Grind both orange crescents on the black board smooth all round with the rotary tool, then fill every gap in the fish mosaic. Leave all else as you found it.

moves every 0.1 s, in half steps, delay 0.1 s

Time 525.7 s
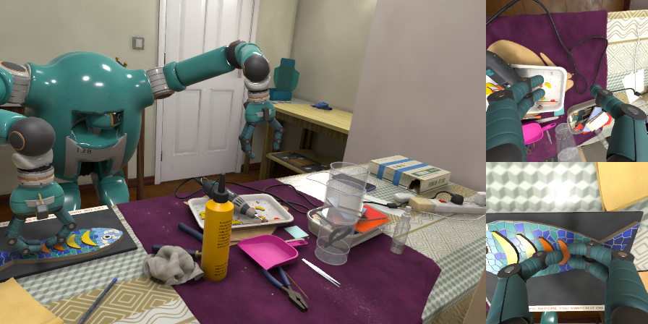C519 R409611400500600500420500440007t500486630i512510630m488510630e341548429 L522572491522597510588476541070t500544645i512457647m488457647e498510560

Rt500496500m500505501
Rt500496500m500505501
Rm500504501
Rm500504501
Rt500498501
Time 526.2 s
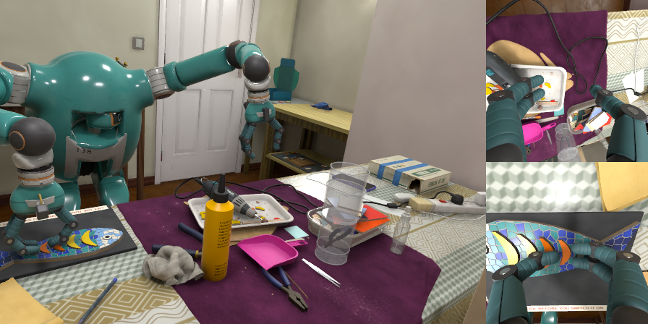C519 R409611400500600500420500440016t500481629i512514630m488514630e341548429 L522572491522597510588476541070t500544645i512457647m488457647e498510560

Rt500499501
Rm500502502
Rt500500501
Rm500501502
hold
Rt500501501
R500498500m500500501
R500490500
R501480502t500491500i500510500m500510500
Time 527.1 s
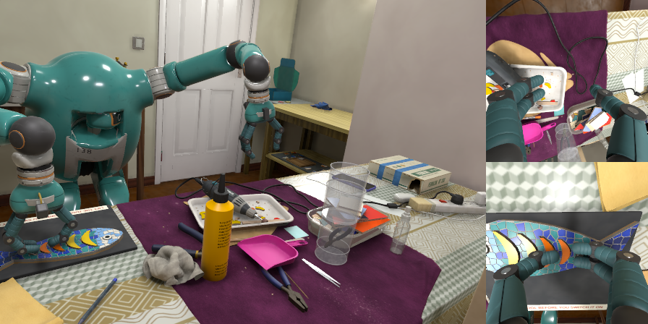C519 R409610400500600500420500440018t500481631i512515630m488516632e341548429 L522572491522597510588476541070t500544645i512457647m488457647e498510560

R504466507t500484501i500518501m500517500
R512460517t500482507i500525512m500524511
R521458527t500485511m500518511
R528460533t500491509m500510508
R529460537t500496504
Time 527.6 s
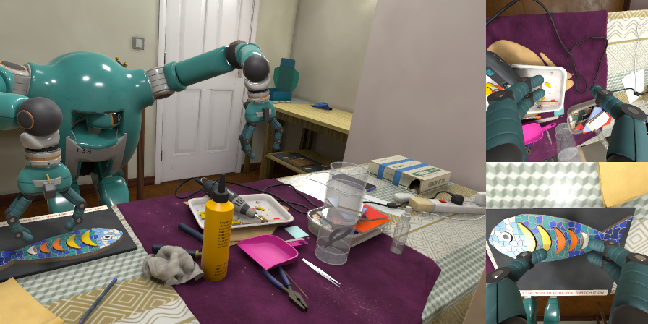C519 R412601405500600500420500440062t500461639i512540641m488540642e342544429 L522572491522597510588476541070t500544645i512457647m488457647e498510560

R523464532
R518472523
R511482515
Rt500499500
hold
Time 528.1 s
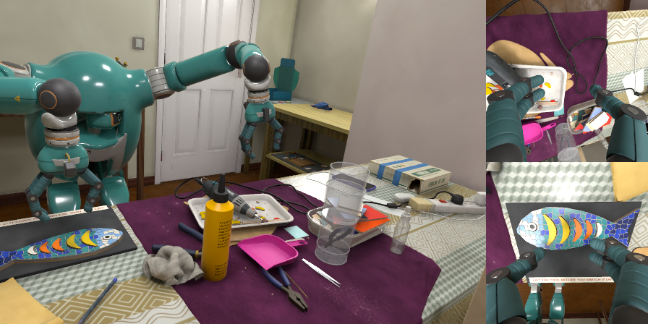C519 R417594411500600500420499439066t500459641i512541642m488541643e346541430 L522572491522597510588476541070t500544645i512457647m488457647e498510560

R500500500
hold
hold
hold
hold
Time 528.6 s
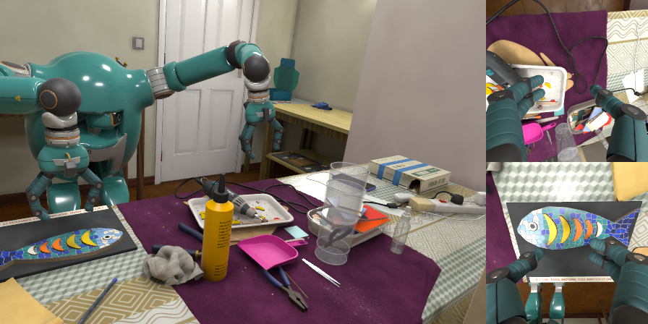C519 R417594411500600500420500439067t500457642i512541642m488541643e346541430 L522572491522597510588476541070t500544645i512457647m488457647e498510560

hold
hold
hold
hold
hold
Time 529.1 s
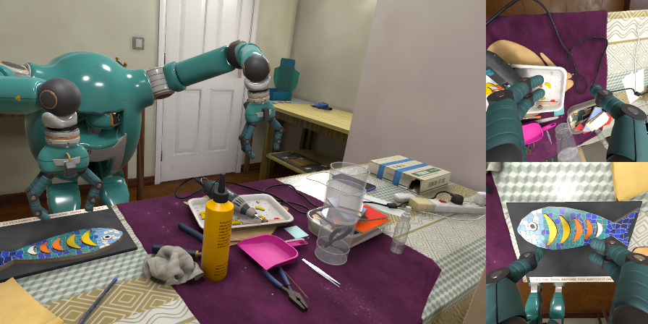C519 R417594411500600500420500439067t500457642i512541642m488541643e346541430 L522572491522597510588476541070t500544645i512457647m488457647e498510560

done
